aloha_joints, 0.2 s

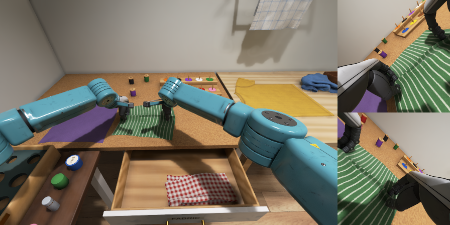R joints 91 -3 -83 46 46 -63 56, 705 6 815, 0 0 -100, 100 1 0, 19, tips 15 32 125, 21 58 125, 4 74 125. L joints 89 31 -83 72 51 -60 50, 701 196 813, 0 0 -100, -100 -1 0, 4, tips 16 -39 121, 21 -66 124, 5 -51 123. Torso joints 198. Base. Head 0 40. Camera 200 0 1261, 77 0 -64, 0 -100 0
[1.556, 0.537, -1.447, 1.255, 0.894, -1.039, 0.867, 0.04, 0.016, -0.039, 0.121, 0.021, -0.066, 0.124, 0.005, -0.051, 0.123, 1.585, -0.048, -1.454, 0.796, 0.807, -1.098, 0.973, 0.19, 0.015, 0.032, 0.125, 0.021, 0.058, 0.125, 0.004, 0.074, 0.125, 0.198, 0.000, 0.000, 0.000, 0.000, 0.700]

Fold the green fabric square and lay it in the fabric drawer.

[1.555, 0.535, -1.447, 1.250, 0.897, -1.037, 0.864, 0.00, 0.018, -0.057, 0.113, 0.020, -0.054, 0.120, 0.005, -0.043, 0.120, 1.581, -0.051, -1.457, 0.786, 0.804, -1.091, 0.972, 0.07, 0.016, 0.045, 0.121, 0.021, 0.051, 0.123, 0.004, 0.071, 0.124, 0.198, 0.000, 0.000, 0.000, 0.001, 0.700]
